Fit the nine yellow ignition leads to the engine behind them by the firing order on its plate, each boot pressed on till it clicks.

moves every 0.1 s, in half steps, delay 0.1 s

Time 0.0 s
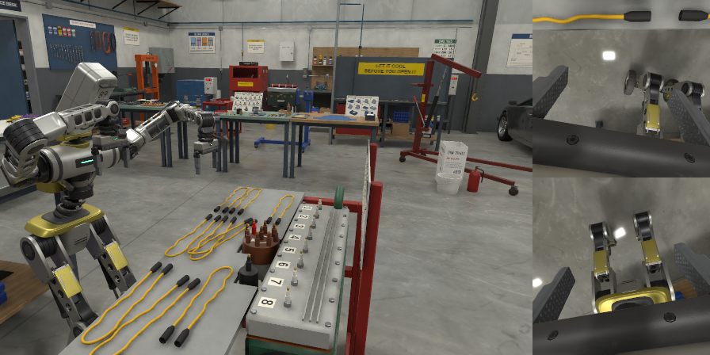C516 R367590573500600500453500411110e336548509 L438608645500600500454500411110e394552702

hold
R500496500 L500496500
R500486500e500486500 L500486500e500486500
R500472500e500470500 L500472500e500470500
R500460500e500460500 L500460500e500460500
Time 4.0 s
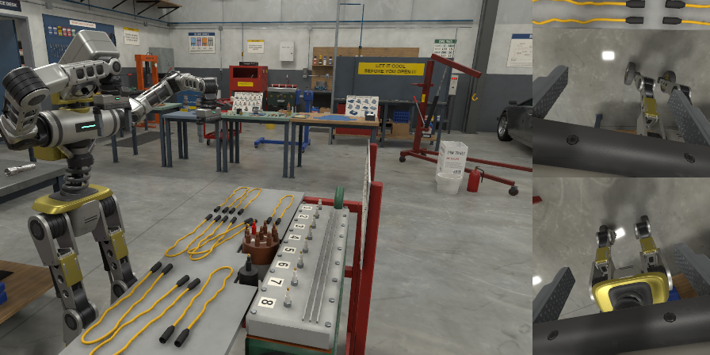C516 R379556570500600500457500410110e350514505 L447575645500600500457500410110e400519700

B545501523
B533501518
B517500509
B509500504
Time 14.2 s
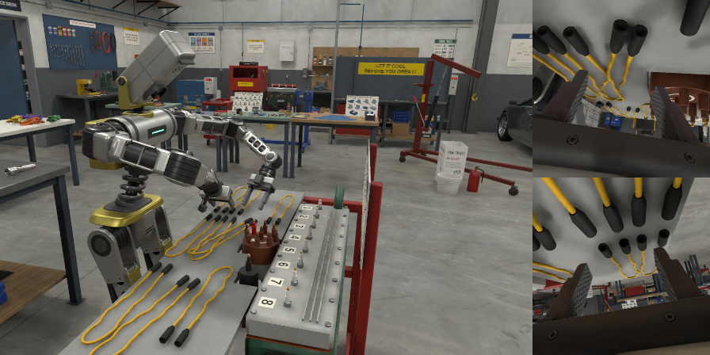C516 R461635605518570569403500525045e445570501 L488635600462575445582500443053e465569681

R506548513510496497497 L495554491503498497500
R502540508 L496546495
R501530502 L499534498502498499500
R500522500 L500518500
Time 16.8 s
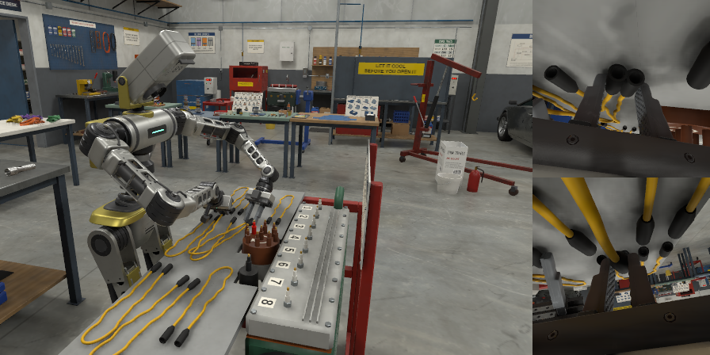C516 R461636604518566573403500523016e431591493 L487647599464577447583500444033e465573678

R489428424502504501500
R490432420502506499500e464448423
R489434418502506499500e458442424
R488434418502506499500
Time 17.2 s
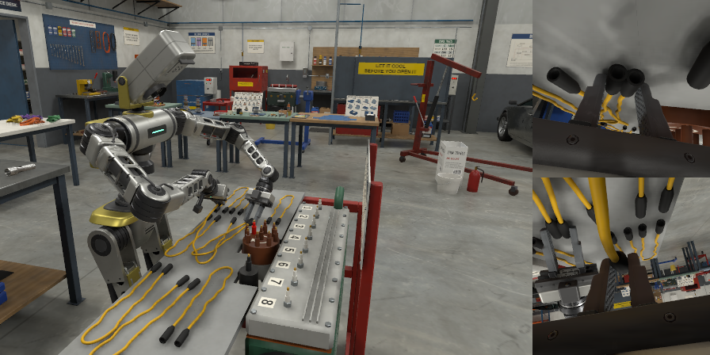C516 R459619585522564573404500528016e424580476 L487647599464577446583500444033e465573678

R488432420502504499500
R490432420502504499500
R490434420502506499500
R489434418504506499500
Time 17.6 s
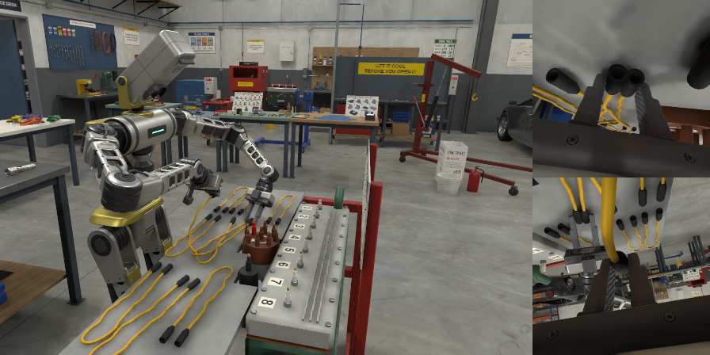C516 R456606569525563573405500532016e409568463 L487647599464577446583500444033e465573678

R489432418504506499500
R490432420
R490434420502504499500
R490434420502506499500
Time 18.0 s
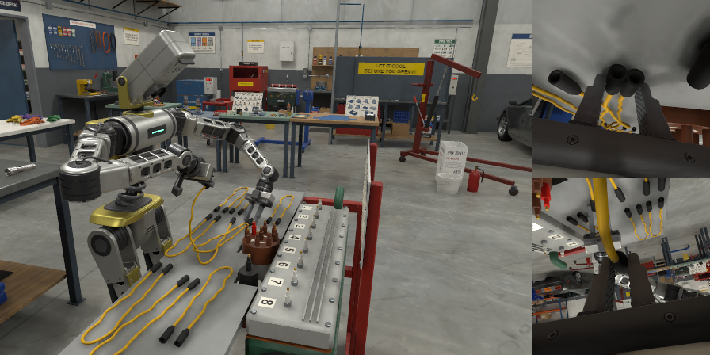C516 R454591551528561574406501535016e390560455 L487647599464577446583500444033e465573678

R489432418502506501500
R490432420502506501500
R490432420502506499500
R490432420502506499500
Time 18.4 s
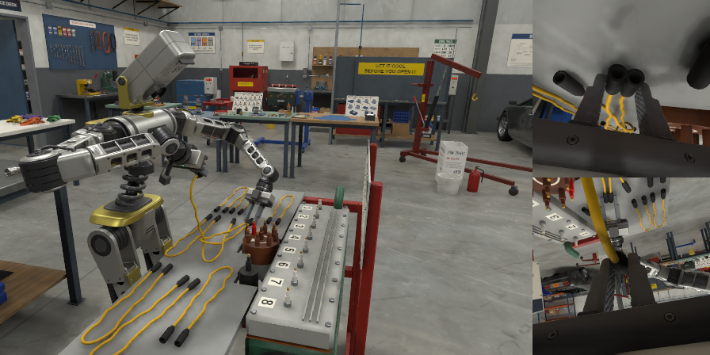C516 R451575532533560573409500541016e373555454 L487647599464577446583500444033e465573678

R491430422504506499500
R492426426504506499500
R493422429504506499500
R494420435504506499500
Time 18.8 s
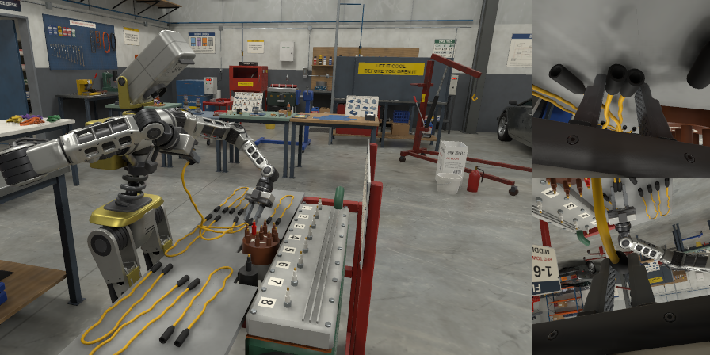C516 R450561517536557573410500544016e365552455 L487647599464577446583500444033e465573678

R496418441503506497500
R498416449503508497500
R498416455506508498500
R499414461505508496500
